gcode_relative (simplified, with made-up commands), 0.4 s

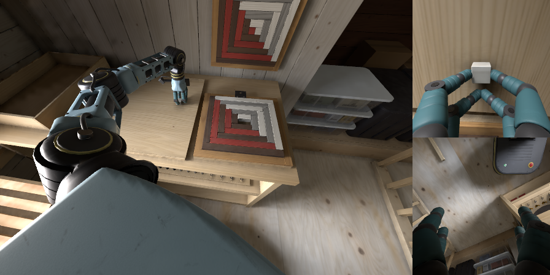R 310 -350 210, 0 0 -100, 0 100 0, 112, tips 19 -66 131, 19 66 131, -19 66 131, -19 -66 131. L 505 514 37, 0 0 -100, 82 57 0, 24, tips 18 20 130, 19 -20 131, -19 -5 130, -19 6 130. Base. Head 38 55. Camera 112 47 553, 45 35 -82, 61 -79 0

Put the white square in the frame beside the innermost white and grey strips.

T2 G91 G1 X0.2 Y-0.4 Z13.4 A0.0 B0.0 C0.0 S9.3
T2 M100 (thumb) 0.0 -1.2 -0.8
